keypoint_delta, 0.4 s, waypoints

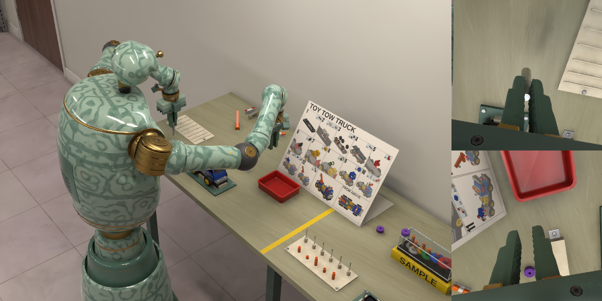R 171 1257 1786, 1 100 -1, -78 0 -62, 14. L -219 1293 1990, 0 100 1, 78 -1 62, 7. Base. Camera 1410, 0 58 81, 100 0 0

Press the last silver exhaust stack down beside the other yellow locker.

R500500500 L582476368495500494505499502 B500500500
